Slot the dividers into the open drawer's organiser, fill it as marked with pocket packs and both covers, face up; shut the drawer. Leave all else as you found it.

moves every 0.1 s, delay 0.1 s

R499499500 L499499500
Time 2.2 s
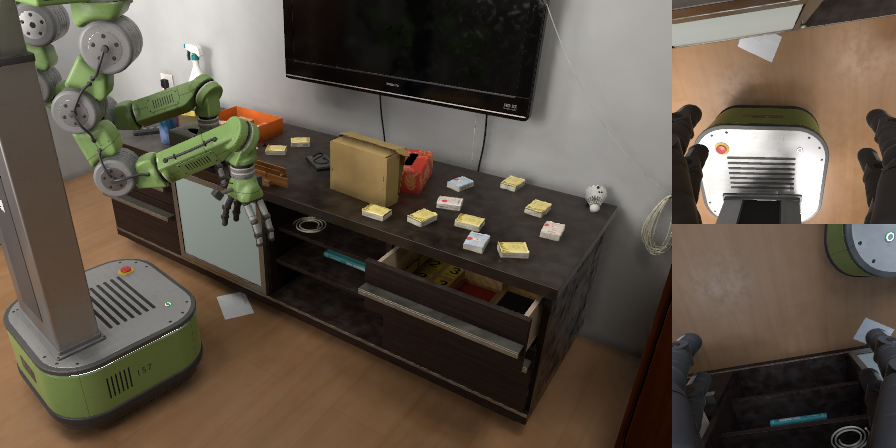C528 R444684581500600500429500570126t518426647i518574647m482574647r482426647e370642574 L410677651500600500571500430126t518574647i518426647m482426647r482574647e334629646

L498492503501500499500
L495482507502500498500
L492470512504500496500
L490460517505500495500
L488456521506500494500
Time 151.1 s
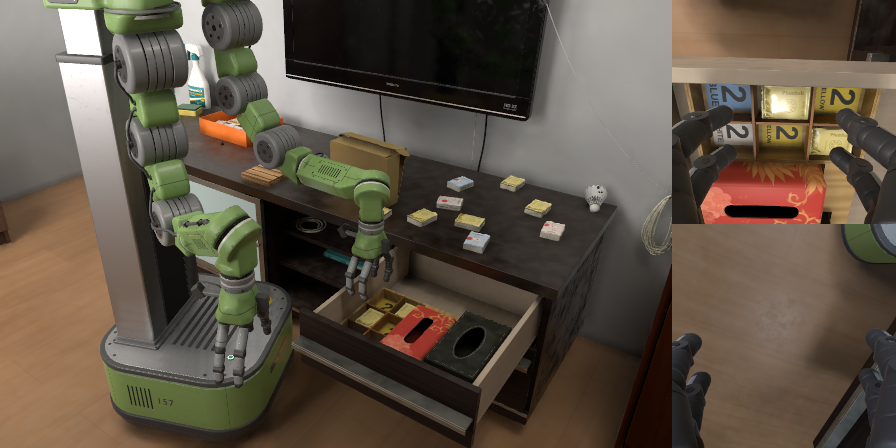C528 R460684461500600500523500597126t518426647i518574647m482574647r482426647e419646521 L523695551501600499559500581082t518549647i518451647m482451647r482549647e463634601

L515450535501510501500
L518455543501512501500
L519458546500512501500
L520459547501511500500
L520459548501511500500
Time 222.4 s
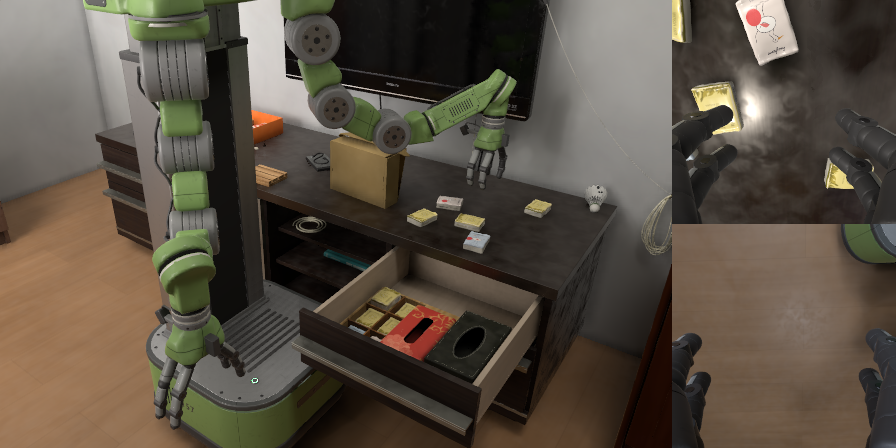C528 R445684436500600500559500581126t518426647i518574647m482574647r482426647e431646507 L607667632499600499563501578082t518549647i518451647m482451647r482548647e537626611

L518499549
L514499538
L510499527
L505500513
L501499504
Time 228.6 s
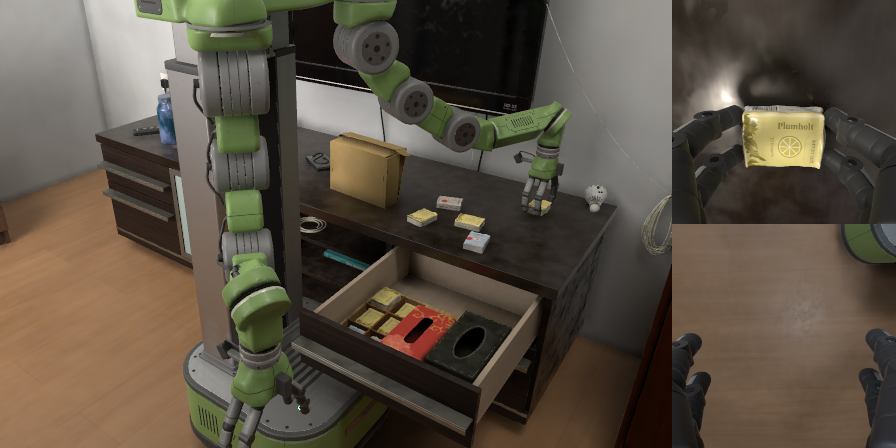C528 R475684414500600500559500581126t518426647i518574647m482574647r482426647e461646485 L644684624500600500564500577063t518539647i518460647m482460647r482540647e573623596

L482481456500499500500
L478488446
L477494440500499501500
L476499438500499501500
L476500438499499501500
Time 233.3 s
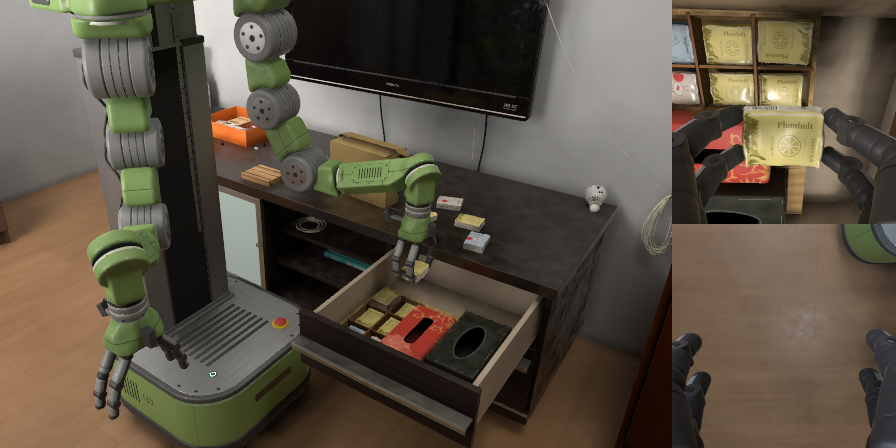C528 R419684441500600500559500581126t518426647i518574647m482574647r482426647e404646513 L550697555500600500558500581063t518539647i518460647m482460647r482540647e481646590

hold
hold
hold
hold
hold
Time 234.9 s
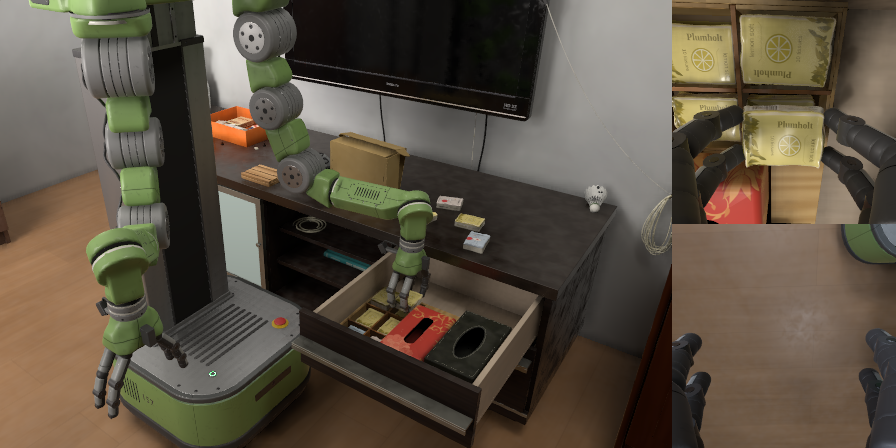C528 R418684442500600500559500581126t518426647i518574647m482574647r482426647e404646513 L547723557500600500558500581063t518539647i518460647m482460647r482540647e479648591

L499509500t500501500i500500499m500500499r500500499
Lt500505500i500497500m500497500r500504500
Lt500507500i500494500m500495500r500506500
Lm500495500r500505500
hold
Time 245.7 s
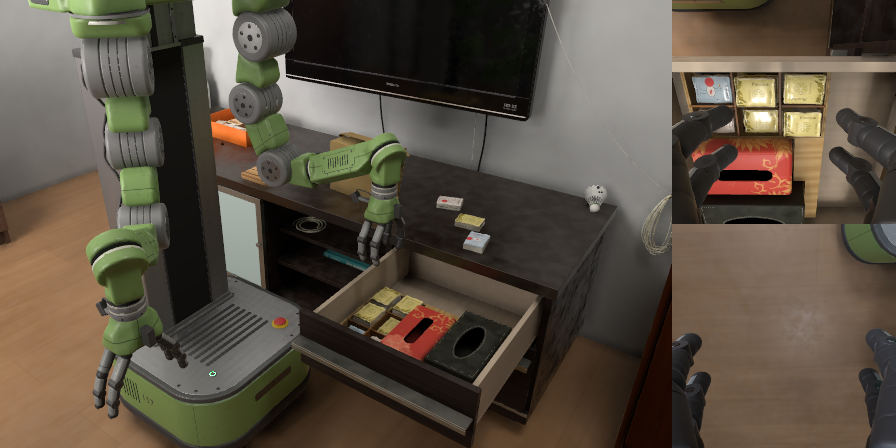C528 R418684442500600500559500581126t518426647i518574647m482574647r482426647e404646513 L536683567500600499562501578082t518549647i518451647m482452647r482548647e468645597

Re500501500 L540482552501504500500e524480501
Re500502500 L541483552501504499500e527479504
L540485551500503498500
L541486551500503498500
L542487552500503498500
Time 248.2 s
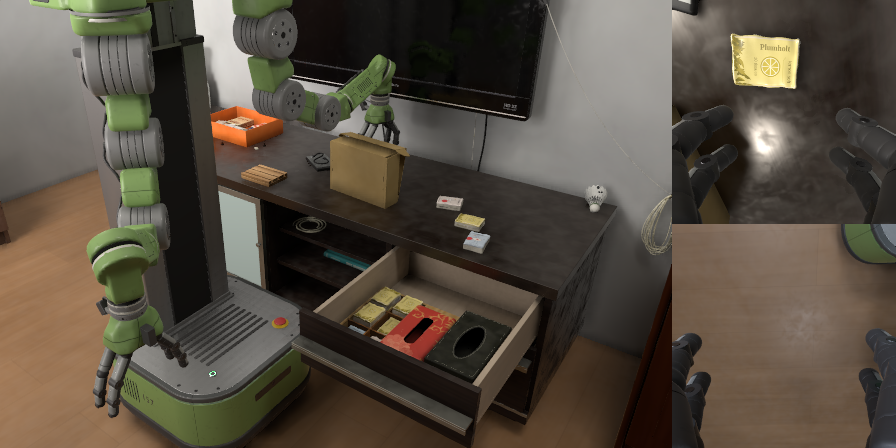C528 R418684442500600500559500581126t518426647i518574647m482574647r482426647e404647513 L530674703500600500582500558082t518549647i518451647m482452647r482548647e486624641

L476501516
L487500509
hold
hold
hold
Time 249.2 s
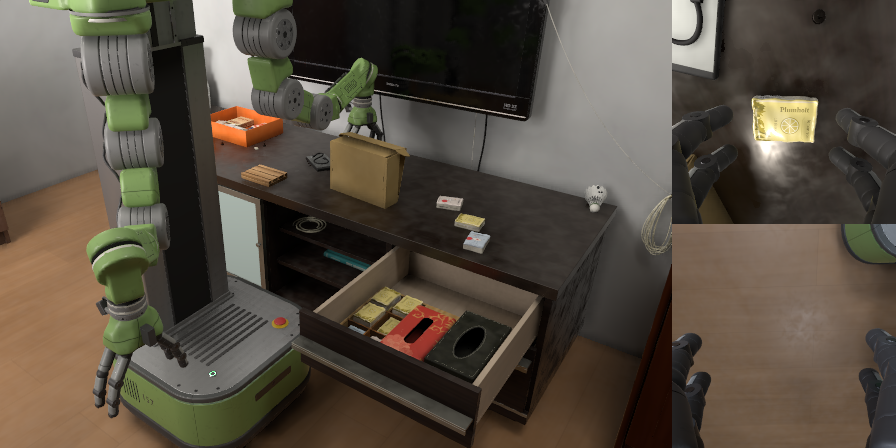C528 R418684442500600500559500581126t518426647i518574647m482574647r482426647e404647513 L522681709500600500583500556082t518549647i518451647m482452647r482548647e484627642

L501521499
L500518499
L500511499
hold
hold
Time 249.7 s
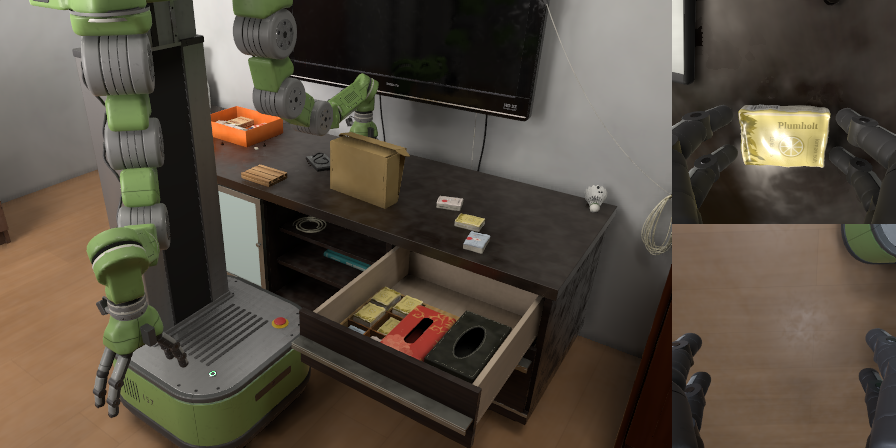C528 R418684442500600500559500581126t518426647i518574647m482574647r482426647e404647513 L522690708500600500583500555082t518549647i518451647m482452647r482548647e484629642

Lt500496500i500503500m500502500r500498500
Lt500490500i500509500m500508500r500492500
Lt500497500i500501500m500501500r500499500
Li500501500m500501500r500499500
Lt500499500i500502500m500502500r500498500
Lt500496500i500505500m500505500r500495500
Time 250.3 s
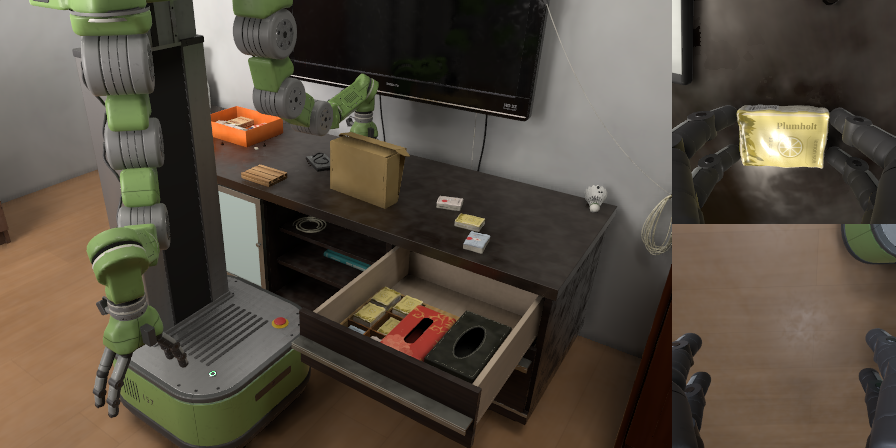C528 R418684442500600500559500581126t518426647i518574647m482574647r482426647e404647513 L522690708500600500583500555074t518545647i518455647m482455647r482545647e483629642

Li500505500
Lt500495500i500505500m500505500r500495500
Lt500499500i500501500m500501500r500499500
Lt500499500i500502500m500502500r500498500
Lt500499500i500502500
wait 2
L501487498
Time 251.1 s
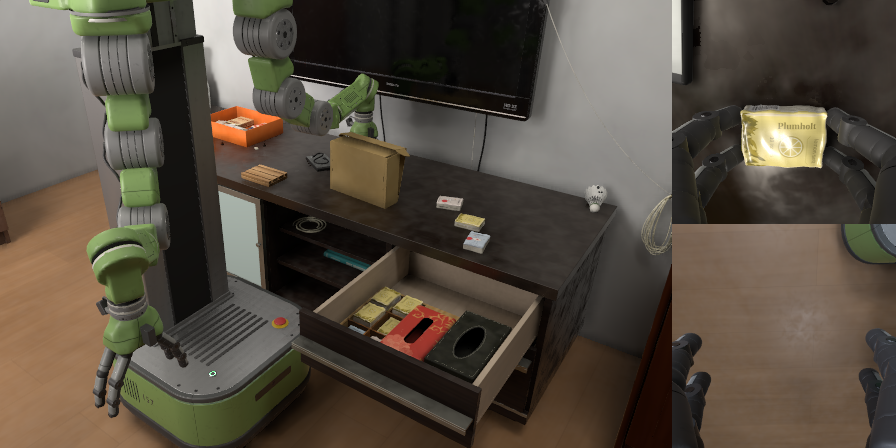C528 R418684442500600500559500581126t518426647i518574647m482574647r482426647e404647513 L522690708500600500583500555064t518540647i518460647m482459647r482540647e483629642

L506475495
L519472486m500502500
L533476476
L544483468
L549490464i500502500r500498500
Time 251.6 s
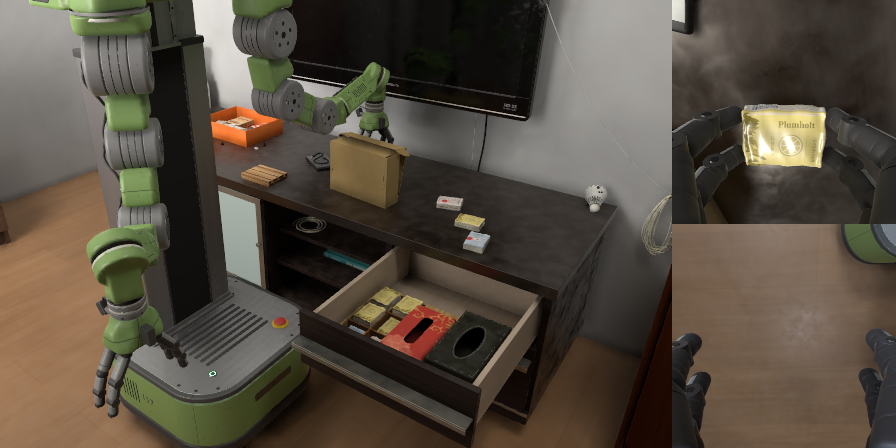C528 R418684442500600500559500581126t518426647i518574647m482574647r482426647e404647513 L536679698500600500583500555064t518540647i518460647m482460647r482540647e489626638

L551492462500500500500
L550492461
L550491460500500500500
L548491458
L544490455500498500500
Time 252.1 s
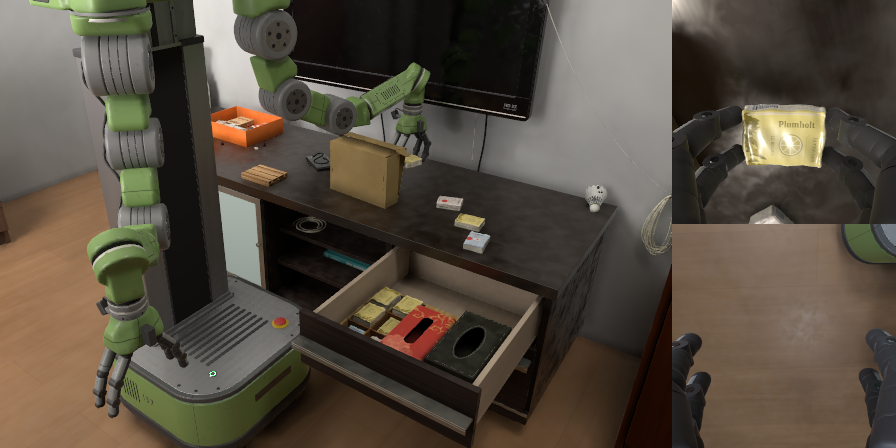C528 R418684442500600500559500581126t518426647i518574647m482574647r482426647e404647513 L563675676499600501583501555064t518540647i518460647m482460647r482540647e502623631

L540488453500496499500
L533487449500494499500
L525488444500494500500
L514492440500494500500
L504496437500494500500
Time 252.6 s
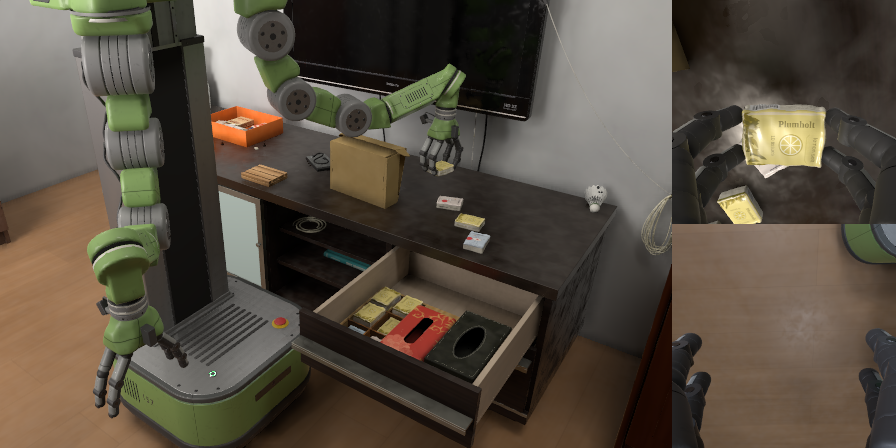C528 R419684442500600500559500581126t518426647i518574647m482574647r482426647e404647513 L579669644499600502577500564064t518540647i518460647m482460647r482540647e509622619

L496500437499494499500
L490503438499495499500
L485506438499495500500
L483508438499495500500
L483508439499495500500
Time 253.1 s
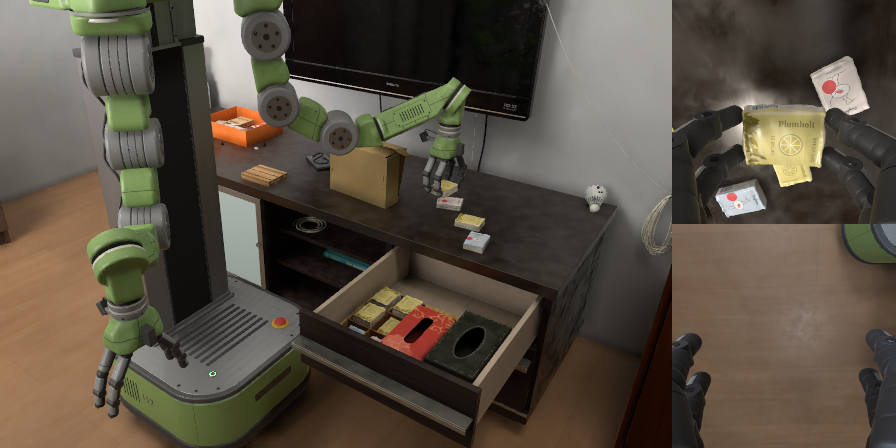C528 R418684442500600500559500581126t518426647i518574647m482574647r482426647e404647513 L573672613500600502570499571064t518540647i518460647m482460647r482540647e500630605

L483509439499496501500
L483509440499496501500
L482509440499496500500
L481510440498496500500
L478512441498495500500
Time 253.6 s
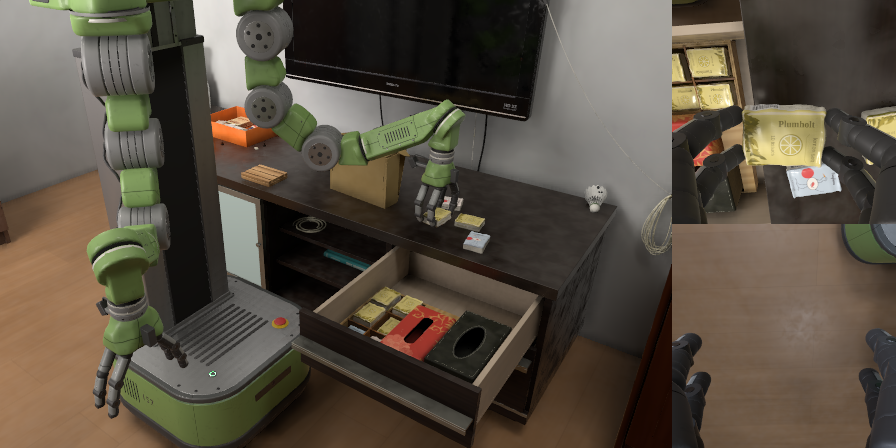C528 R418684442500600500559500581126t518426647i518574647m482574647r482426647e404647513 L564677580499600501564499577064t518540647i518460647m482460647r482540647e491635594

L476515443499495500500
L473518445499496500500
L470522448
L468525453499499500500
L469525459499499500500
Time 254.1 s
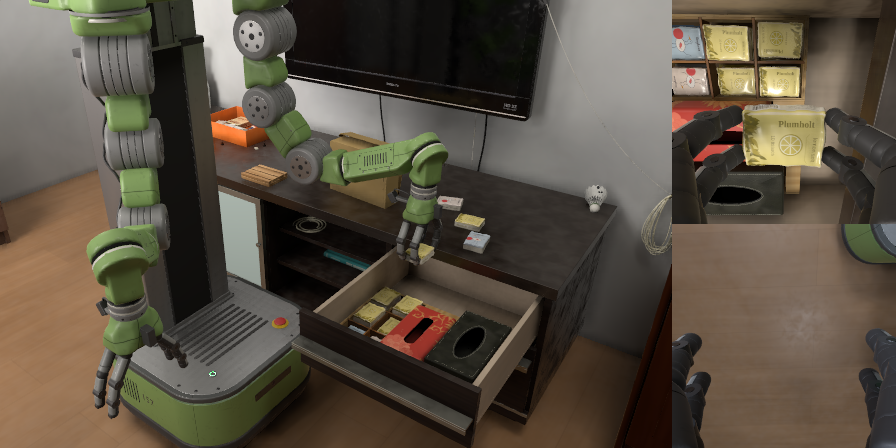C528 R418684442500600500559500581126t518426647i518574647m482574647r482426647e404647513 L548688551500600501559499580064t518540647i518460647m482460647r482540647e483641587

L471523466
L477519475
L483514483499499500500
L491507491
hold
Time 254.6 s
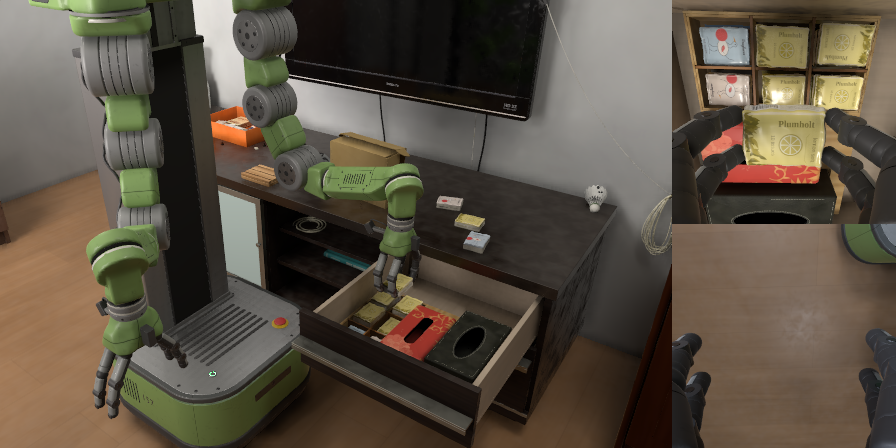C528 R418684442500600500559500581126t518426647i518574647m482574647r482426647e404647513 L537697538500600501558499581064t518540647i518460647m482460647r482540647e478644586

hold
L500499501499500500500
hold
hold
L499510502
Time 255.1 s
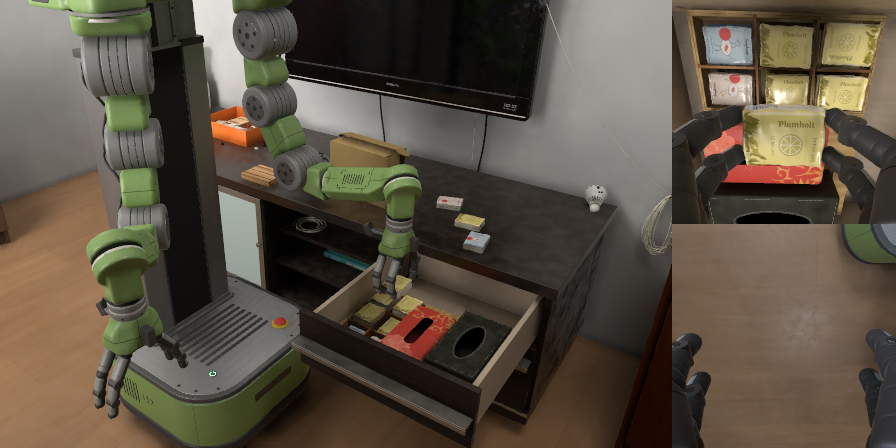C528 R418684442500600500559500581126t518426647i518574647m482574647r482426647e404647513 L537697538500600500558500581064t518540647i518460647m482460647r482540647e478644586

L497522503
L496530503
L496532503
L497529502
L498524502
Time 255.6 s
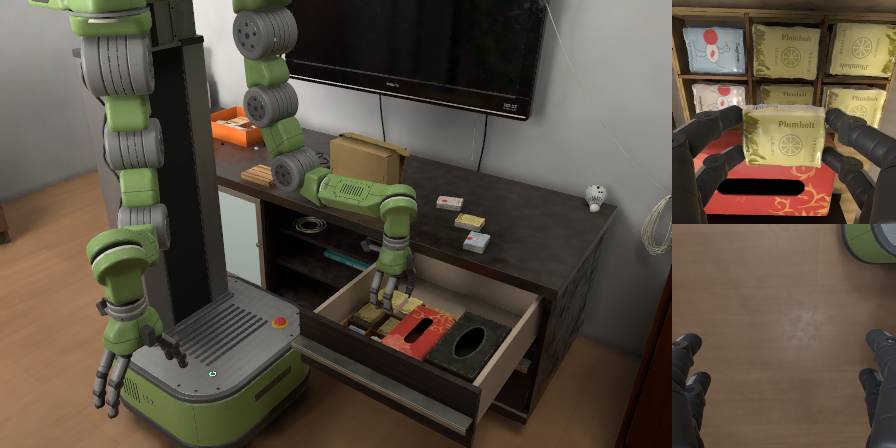C528 R418684442500600500559500581126t518426647i518574647m482574647r482426647e404647513 L536712539499600500558500581064t518540647i518460647m482460647r482540647e476646588

L499519501
L499517501
L499516501
L499514501
L500508501t500501500i500500499m500500499r500500499
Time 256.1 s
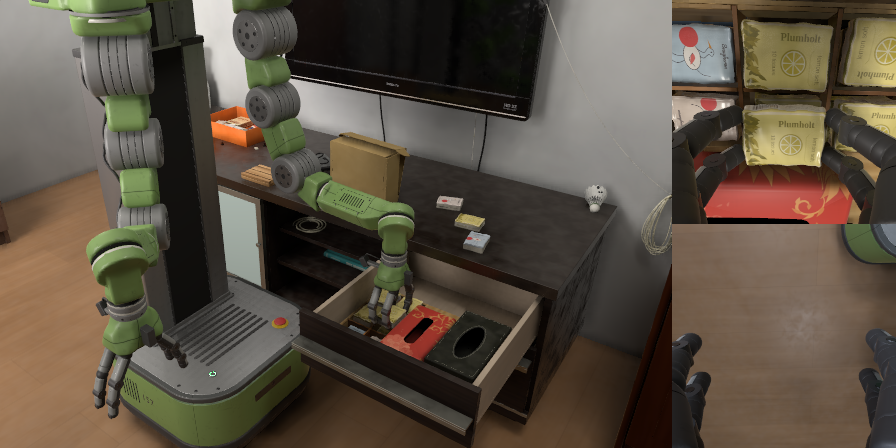C528 R418684442500600500559500581126t518426647i518574647m482574647r482426647e404647513 L535722539500600500558500581064t518540647i518460647m482460647r482540647e476646587

L500502500t500504500i500496500m500497500r500503500
Lt500506500i500494500m500494500r500506500
Li500495500
hold
hold
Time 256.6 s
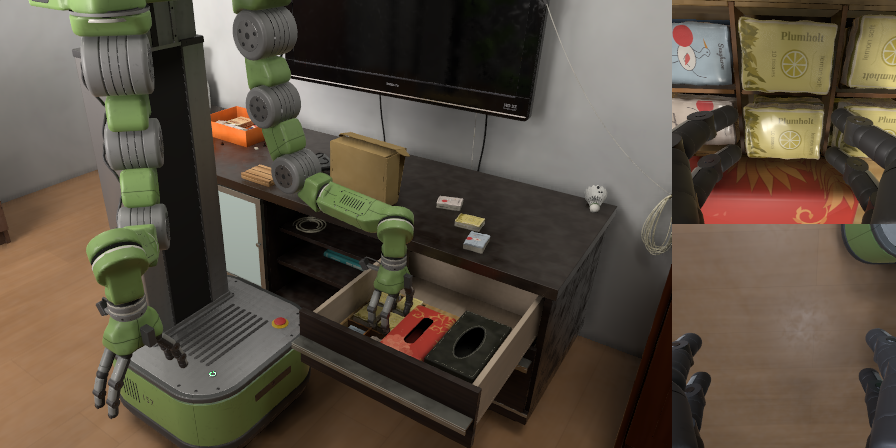C528 R418684442500600500559500581126t518426647i518574647m482574647r482426647e404647513 L535722539500600500558500581075t518546647i518455646m482454647r482545647e476647587

hold
hold
L501487502t500503500i500498500m500498500r500503500
L504474504500501500500i500497500m500497500
L510465508500504500500
L517460513500508500500
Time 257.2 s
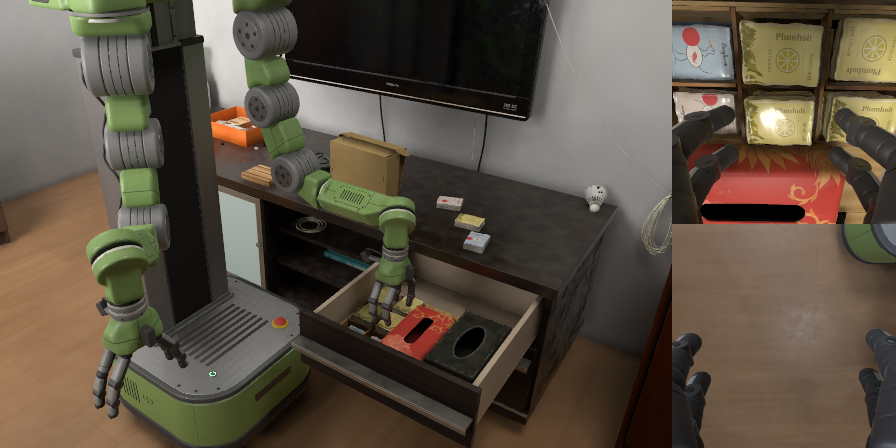C528 R418684442500600500559500581126t518426647i518574647m482574647r482426647e404647513 L538711542500600500562500579081t518548647i518452646m482452647r482548647e476646588

L525457518500516500500
L531457523500524500500
L535459527501526500500
L538461530501526500500
L539465533501526500500
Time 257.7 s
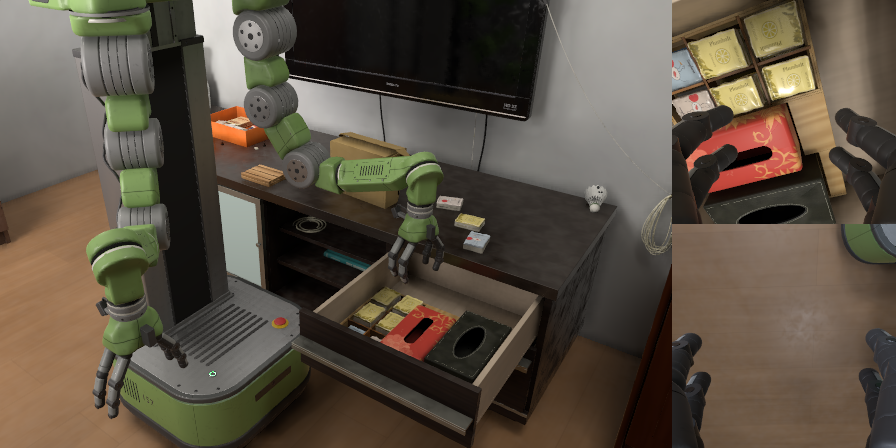C528 R418684442500600500559500581126t518426647i518574647m482574647r482426647e404647513 L554691554500600499587500550081t518548647i518451646m482452647r482548647e486641588

L538468536501525500500
L537473540501525500500
L537477543500526500500
L535483547500528500500
L533488549501528499500
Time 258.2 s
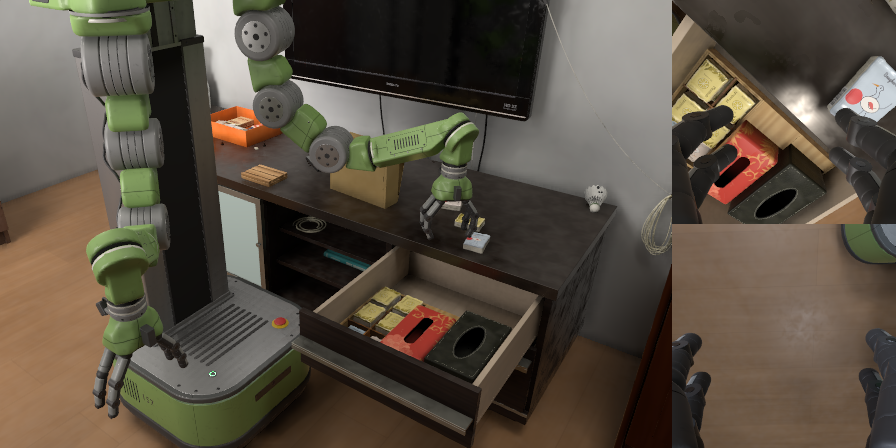C528 R418684442500600500559500581126t518426647i518574647m482574647r482426647e404647513 L577677578499600499600501498081t518548647i518451646m482452647r482548647e502631592

L532492551501527499500
L530495550500525499500
L527497547500523499500
L523499541501520499500
L517499532501515499500
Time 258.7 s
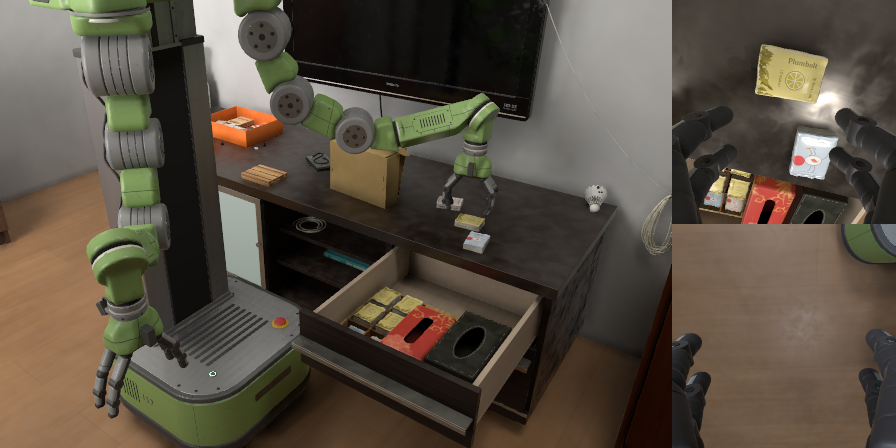C528 R418684442500600500559500581126t518426647i518574647m482574647r482426647e404647513 L591675601499600500591501459081t518548647i518451646m482452647r482548647e515622601

L511499522500510499500
L506499512500505499500
hold
hold
hold
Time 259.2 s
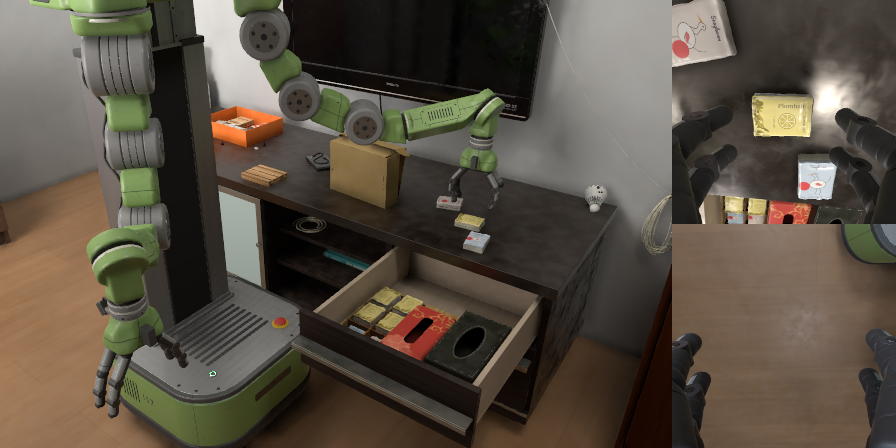C528 R418684442500600500559500581126t518426647i518574647m482574647r482426647e404647513 L594675607500600500587500451081t518548647i518451646m482452647r482548647e518620604

L497511498
L496522497500499500500
L496526497500498500500
L498523498
L498521499
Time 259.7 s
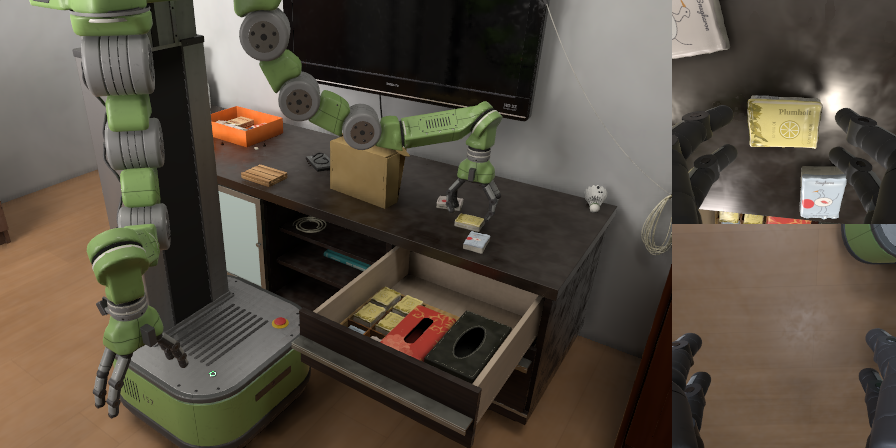C528 R418684442500600500559500581126t518426647i518574647m482574647r482426647e404647513 L593685606499600500588500452081t518548647i518451646m482452647r482548647e516623603

L499518500
L499511500
hold
hold
Lt500497500i500503500m500502500r500498500
Lt500491500i500509500m500508500r500492500
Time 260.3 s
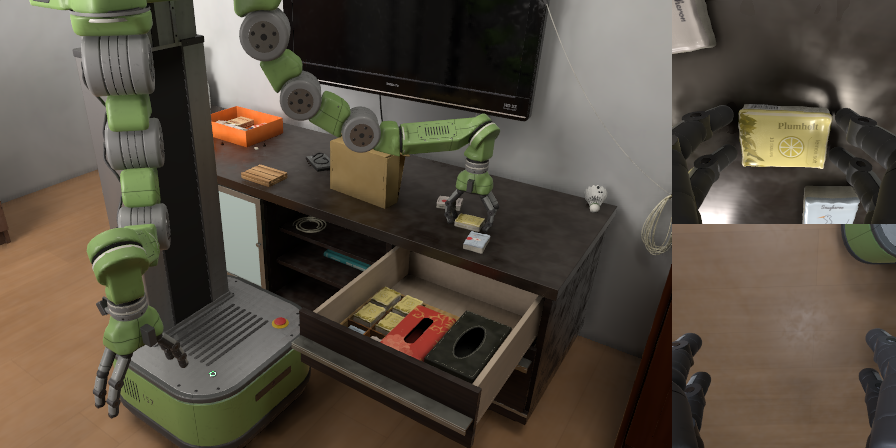C528 R418684442500600500559500581126t518426647i518574647m482574647r482426647e404647513 L593690606500600500588500452081t518548647i518452646m482452647r482548647e516625603

Lt500498500i500501500m500501500r500499500
Lt500500499i500501500m500501500r500499500
Lt500499500i500502500m500502500r500498500
Lt500497500i500505500m500505500r500495500
Lt500495500i500505500
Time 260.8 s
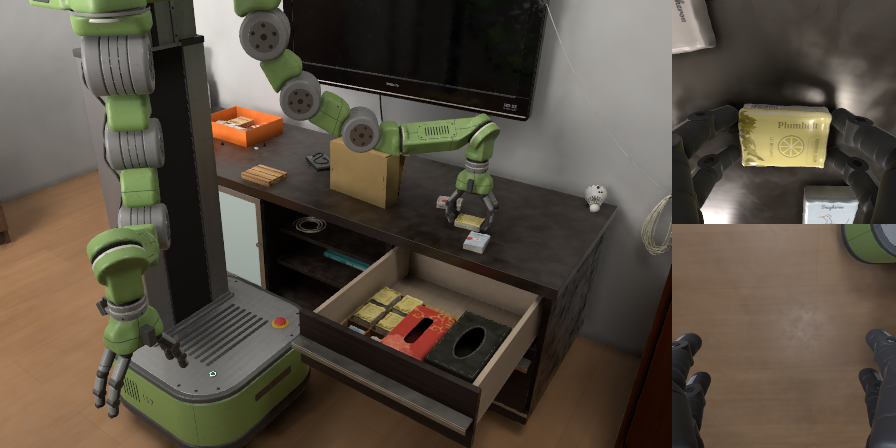C528 R418684442500600500559500581126t518426647i518574647m482574647r482426647e404647513 L593690606500600500588500452071t518543647i518457646m482456647r482544647e516625603

Lt500495500i500505500m500505500r500495500
Lt500495500m500505500r500495500
Lt500499500i500502500m500502500r500498500
Lt500499500i500503500m500502500r500498500
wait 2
L497487498
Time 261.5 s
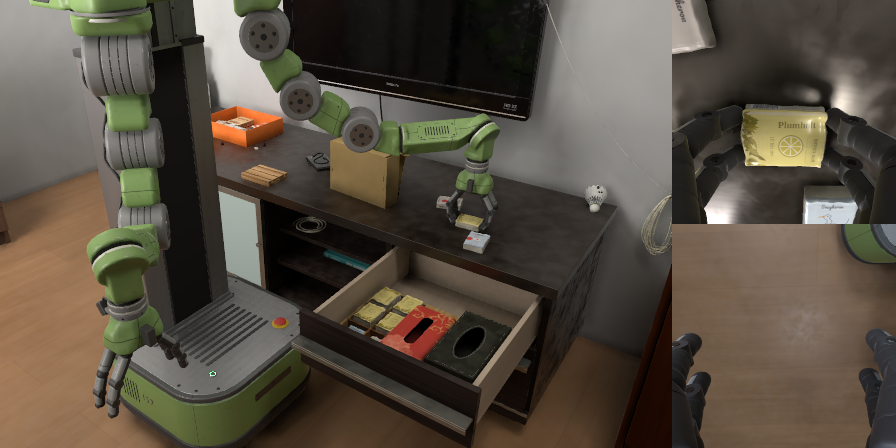C528 R418684442500600500559500581126t518426647i518574647m482574647r482426647e404647513 L593690606500600500588500452063t518539647i518461647m482460647r482540647e516625603

L494475494500499500500
L488473486500493500500
L481477478500487500500
L475483472500478501500
L471490466500470501500
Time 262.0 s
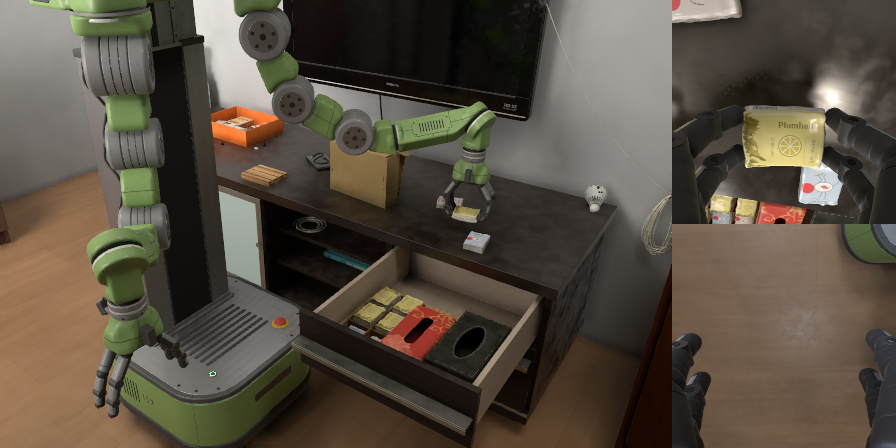C528 R418684442500600500559500581126t518426647i518574647m482574647r482426647e404647513 L585679597500600500595500470063t518539647i518461647m482460647r482540647e509627600

L467497460500467501500
L464503457500466501500
L463509457500467501500
L463515457499467501500
L466520460499467500500
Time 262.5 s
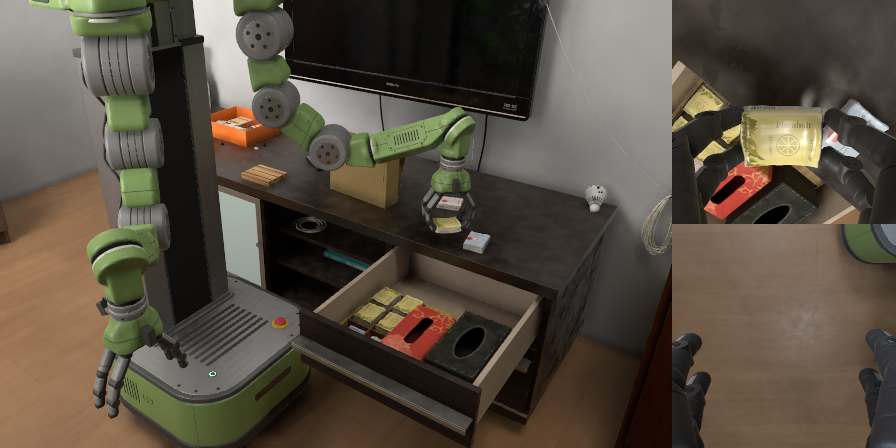C528 R418684442500600500559500581126t518426647i518574647m482574647r482426647e404647513 L566681575500600500595499531062t518539647i518461647m482460647r482540647e493636593

L468523463500467500500
L471525466500468501500
L473526469499471501500
L479522476499477500500
L485516483499483500500
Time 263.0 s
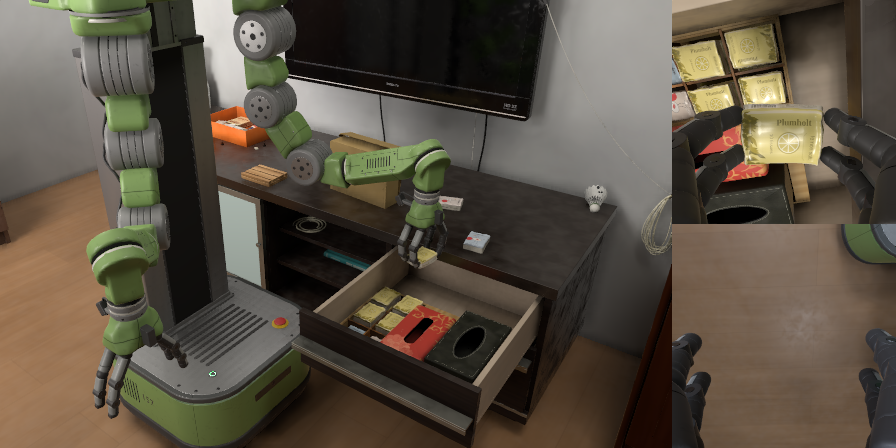C528 R418684442500600500559500581126t518426647i518574647m482574647r482426647e404647513 L552694559500600501568499574062t518539647i518461647m482460647r482540647e482643590

L492508491499491500500
L497503498499497500500
hold
L500499501
L500501501
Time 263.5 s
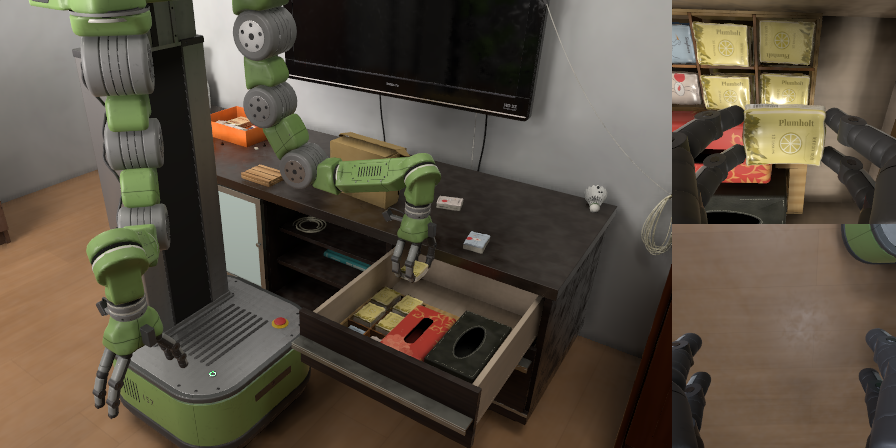C528 R418684442500600500559500581126t518426647i518574647m482574647r482426647e404647513 L549697555500600500558500581062t518539647i518461647m482460647r482540647e481644590

L498512502
L496525503
L495532503
L496532503
L497527502
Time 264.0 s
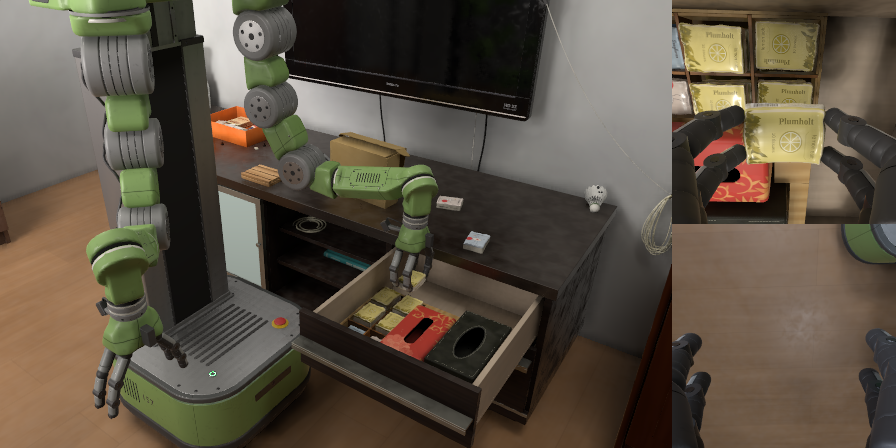C528 R418684442500600500559500581126t518426647i518574647m482574647r482426647e404647513 L548708556500600500558500581062t518539647i518461647m482460647r482540647e479646591

L499522501
L499519501
L499517501
L499510500t500501500i500499500m500500499r500500499
Lt500504500i500496500m500497500r500504500
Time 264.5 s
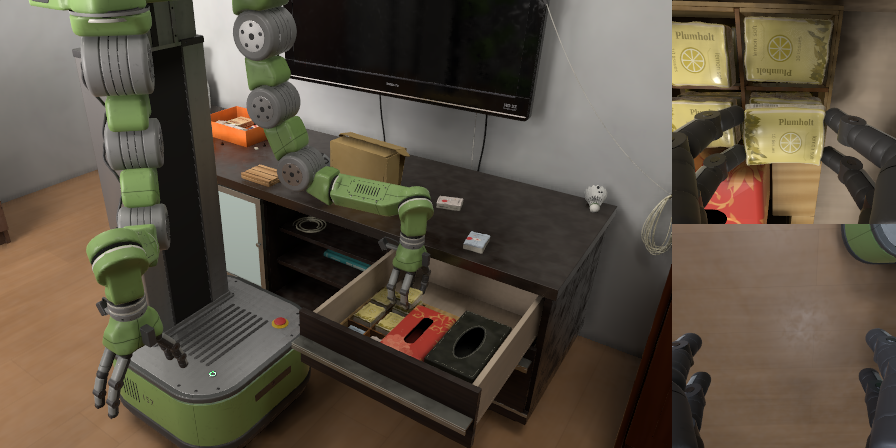C528 R418684442500600500559500581126t518426647i518574647m482574647r482426647e404647513 L547720557500600500558500581062t518539647i518461647m482460647r482540647e479646591

Lt500506500i500494500m500494500r500506500
L500499501t500505500i500495500m500494500r500505500
Lm500497500
hold
hold
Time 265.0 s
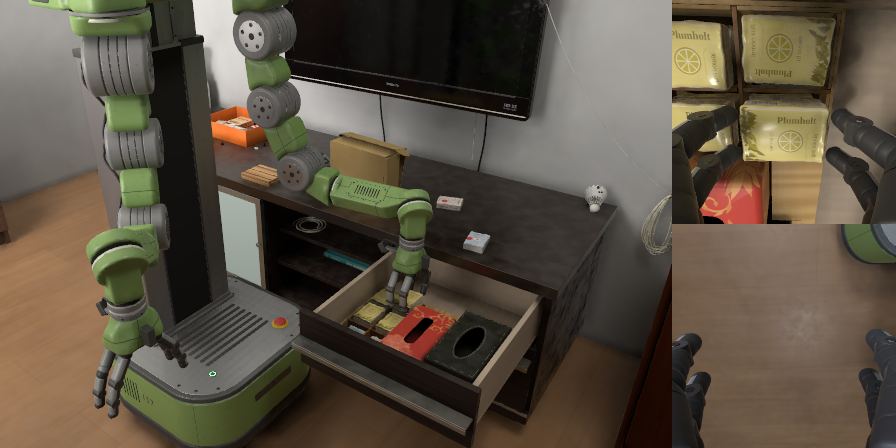C528 R418684442500600500559500581126t518426647i518574647m482574647r482426647e404647513 L548720557500600500558500581076t518546647i518454647m482454647r482546647e479646591

hold
L501487500t500502500i500497500m500497500r500502500
L504473499t500503500r500503500
L513460498500499500500i500497500
L521453498
L530450496500497500500
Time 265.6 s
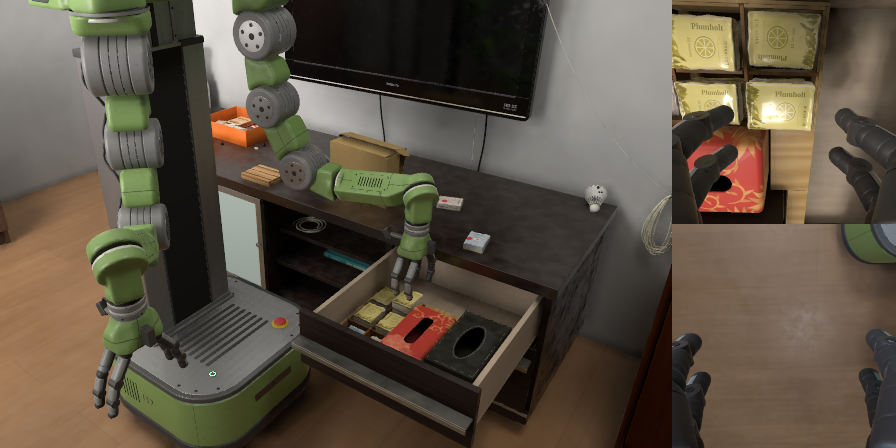C528 R418684442500600500559500581126t518426647i518574647m482574647r482426647e404647513 L553704556500600500558500582081t518549647i518451647m482452647r482548647e483644590

L537450495500495500500
L542452500501495501500
L544456507501495501500
L544463521500495500500
L542472534500495500500
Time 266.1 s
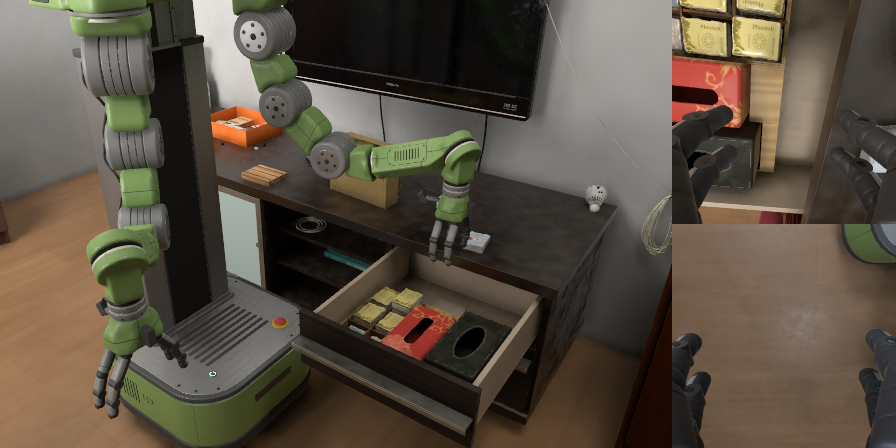C528 R418684442500600500559500581126t518426647i518574647m482574647r482426647e404647513 L575680558500600500550500587082t518549647i518451647m482452647r482549647e504632585

L536482540500495500500
L529489541500495499500
L519496534
L512498525500498499500
L506499513
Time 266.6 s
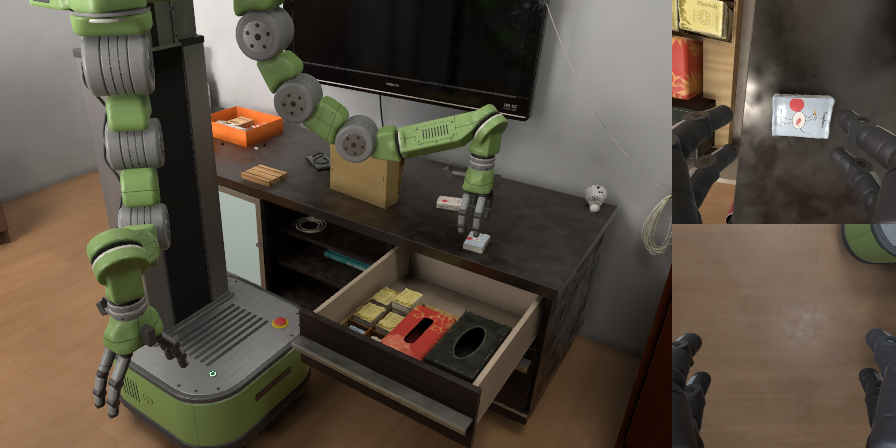C528 R418684442500600500559500581126t518426647i518574647m482574647r482426647e404647513 L590675578500600499543501590082t518549647i518451647m482452647r482549647e515626591

L502499504
hold
L499499500
L499501500
L502511501500501500500
L504522502500503500500
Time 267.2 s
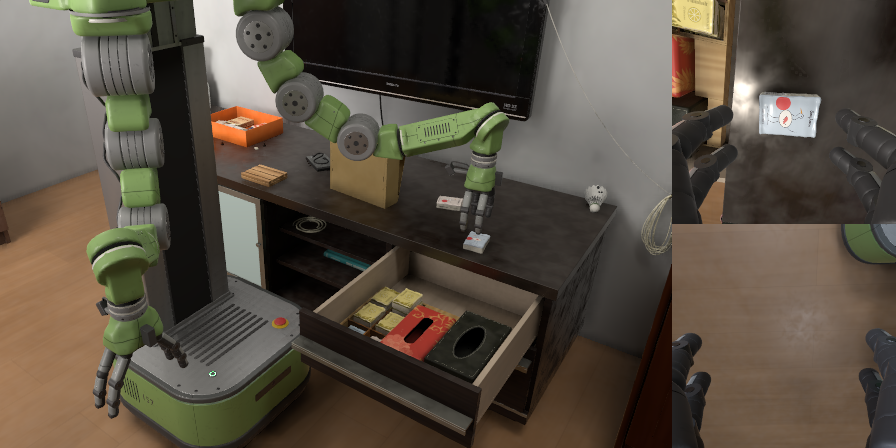C528 R418684442500600500559500581126t518426647i518574647m482574647r482426647e404647513 L590676578500600500543500590082t518549647i518451647m482452647r482549647e515626591

L504525502
L503523501500501500500
L502520501
L500518501
L499510500
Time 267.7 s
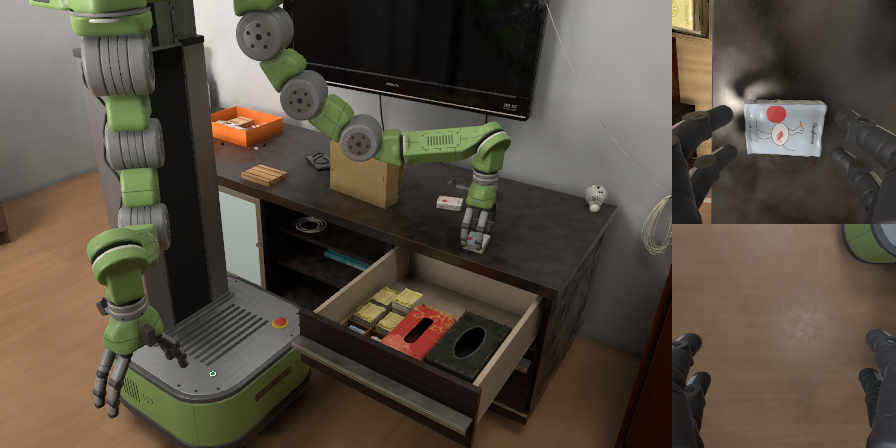C528 R418684442500600500559500581126t518426647i518574647m482574647r482426647e404647513 L592689579499600500546500589082t518549647i518451647m482452647r482549647e516626591

L499503500
hold
Lt500497500i500503500m500502500r500497500
Lt500491500i500508500m500508500r500492500
Lt500498500i500501500m500501500r500499500
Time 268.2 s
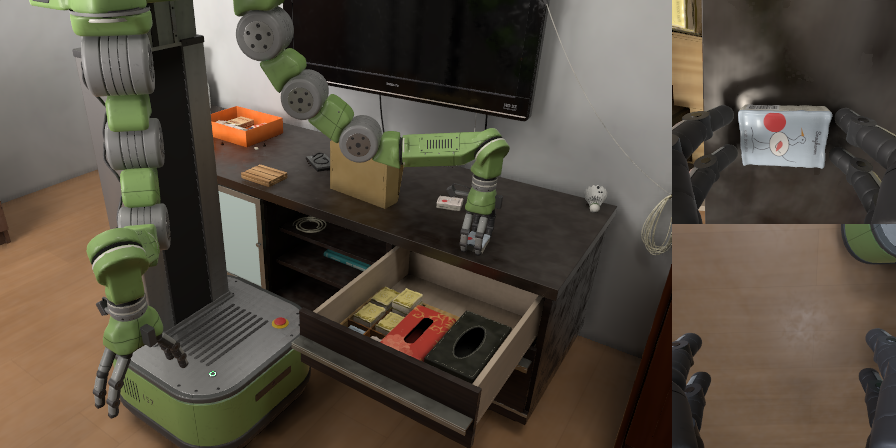C528 R418684442500600500559500581126t518426647i518574647m482574647r482426647e404647513 L592690579500600500546500589075t518545647i518454647m482454647r482546647e516626591

Lt500500499i500501500m500501500r500499500
Lt500499500i500502500m500502500r500498500
Lt500497500i500505500m500505500r500495500
Lt500495500i500505500r500495500
Lt500495500i500505500m500505500r500495500
Lt500495500i500505500m500505500r500495500
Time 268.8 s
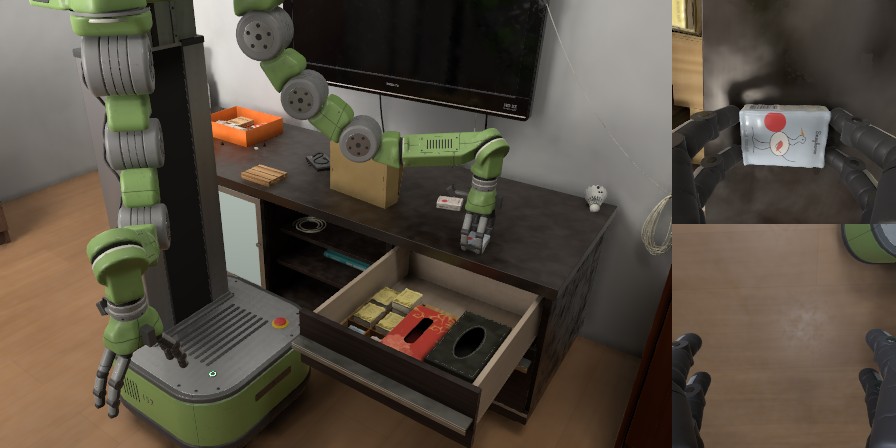C528 R418684442500600500559500581126t518426647i518574647m482574647r482426647e404647513 L592690579500600500546500589067t518541647i518459647m482459647r482541647e516626591

Lt500499500i500502500m500502500r500498500
Lt500499500i500502500m500502500r500498500
Li500502500m500502500r500498500
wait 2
L495489498
L489480494
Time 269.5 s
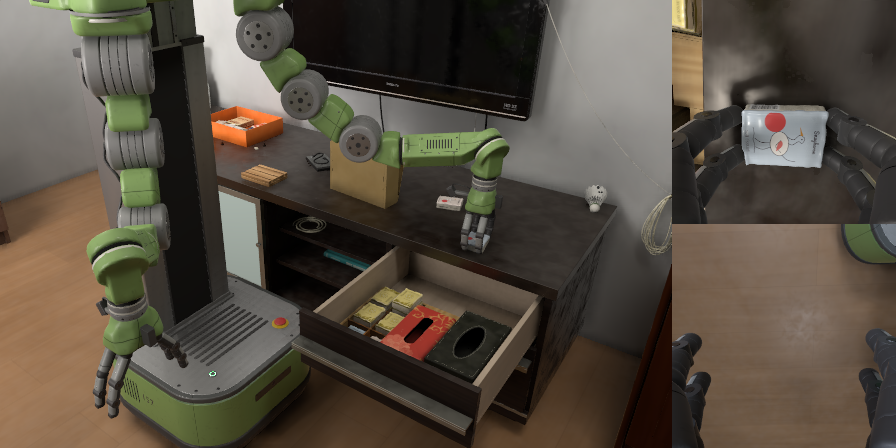C528 R418684442500600500559500581126t518426647i518574647m482574647r482426647e404647513 L591689578500600500546500589063t518540647i518460647m482460647r482539647e515627591

L476481486500502500500
L462488478500503500500
L453498472500503500500
L449505469500503501500
L448509468500503501500
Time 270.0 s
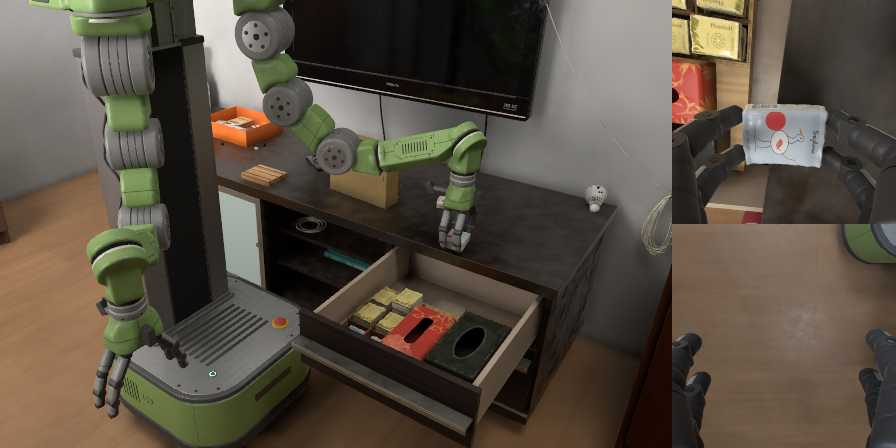C528 R418684442500600500559500581126t518426647i518574647m482574647r482426647e404647513 L571684566501600500550500587063t518540647i518460647m482460647r482539647e498636589

L448510469500503501500
L448511469
L448511469500502501500
L448511469500503501500
L448511469500503501500
